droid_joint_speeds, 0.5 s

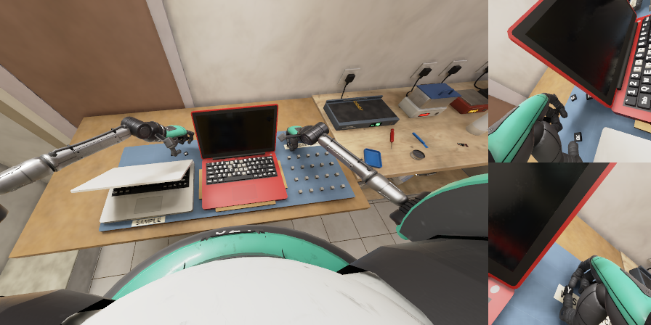R joints 17 37 -32 86 22 -49 30, 516 -265 862, 1 0 -100, 100 0 1, 5, tips 17 32 107, 18 59 108, 7 45 65, -10 43 57, -22 42 52. L joints 53 49 -78 85 71 -36 -3, 514 188 909, -4 -1 -100, -79 61 3, 27, tips 16 -18 106, 16 -76 108, 6 -43 74, -10 -40 66, -21 -39 59. Torso joints 419. Base. Head -7 58. Camera 71 -7 1464, 53 -6 -85, -11 -99 0

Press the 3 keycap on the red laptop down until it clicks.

[0.00, 0.00, 0.00, -0.01, 0.00, 0.01, 0.00, 1.00, 0.000, 0.000, 0.000, 0.000, 0.000, 0.000, 0.000, 0.000, 0.000, 0.000, 0.000, 0.000, 0.000, 0.000, 0.000, -0.07, -0.17, 0.08, -0.45, 0.76, -0.12, -1.36, 0.71, 0.000, 0.000, 0.000, 0.000, 0.000, 0.000, 0.000, 0.000, 0.000, 0.000, 0.000, 0.000, 0.000, 0.000, 0.000, 0.002, 0.000, 0.000, 0.000, 0.00, 0.00]
